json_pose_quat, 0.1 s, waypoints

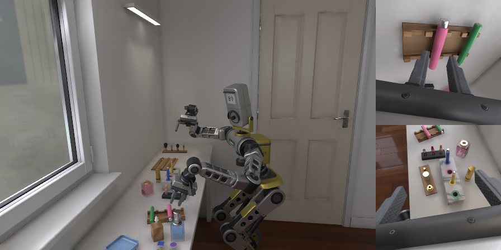R 409 -50 298, 34 75 -57, 94 -31 14, 110. L 522 476 91, 40 -21 -89, 91 0 41, 29. Base. Camera 583 1533 678, -12 -97 -21, -99 13 -3
{"right": {"position": [0.409, -0.050, 0.298], "rotation": [0.220, -0.699, -0.543, -0.411], "gripper": 0.110}, "left": {"position": [0.522, 0.476, 0.091], "rotation": [0.218, 0.705, 0.671, 0.074], "gripper": 0.029}, "base": [0.000, 0.000, 0.000]}

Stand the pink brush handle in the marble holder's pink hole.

{"right": {"position": [0.409, -0.049, 0.298]}, "left": {"position": [0.533, 0.471, 0.066], "rotation": [0.217, 0.705, 0.671, 0.075]}, "base": [-0.001, 0.000, 0.000]}
